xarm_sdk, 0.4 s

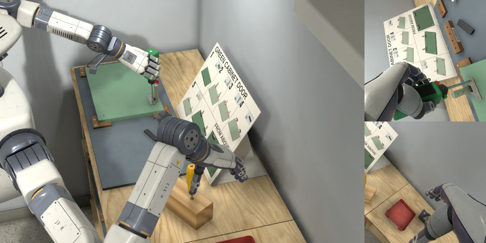R 434 -449 346, 0 0 -100, 100 0 0, 96, tips 15 -12 123, 21 106 124, 4 106 125, -13 107 122, -28 104 102. L 643 275 179, 70 23 -67, -25 97 7, 36, tips 17 -19 124, 21 -71 125, 4 -70 125, -12 -68 122, -28 -66 109. Base. Camera -156 -1297 1328, 40 68 -61, 86 -51 0
right.set_servo_cartesian([433.6, -448.9, 346.0, 179.9, 0.0, 90.0])
right.set_gripper_position(850)
right.move_thumb(14.9, -12.0, 123.1)
right.move_index(21.1, 105.6, 124.2)
right.move_middle(3.9, 106.3, 125.3)
right.move_ring(-12.6, 106.7, 121.6)
right.move_little(-28.2, 104.4, 102.2)
left.set_servo_cartesian([643.0, 275.1, 178.9, 173.8, 47.4, -170.0])
left.set_gripper_position(318)
left.move_thumb(16.7, -19.4, 124.2)
left.move_index(20.8, -71.0, 125.4)
left.move_middle(4.5, -69.6, 125.1)
left.move_ring(-12.2, -67.8, 121.7)
left.move_little(-27.6, -66.3, 109.5)
base.move(0.0, 0.0, 0.0)

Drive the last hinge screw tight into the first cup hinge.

right.set_servo_cartesian([434.9, -448.4, 345.6, 180.0, 0.0, 90.0])
left.set_servo_cartesian([643.0, 276.7, 165.0, 173.6, 46.9, -170.1])
left.set_gripper_position(185)
left.move_thumb(18.6, -54.4, 112.2)
left.move_index(20.2, -52.7, 120.4)
left.move_middle(4.5, -61.0, 122.3)
left.move_ring(-11.8, -64.7, 120.8)
left.move_little(-25.5, -64.5, 108.5)
base.move(0.0, -0.1, 0.0)
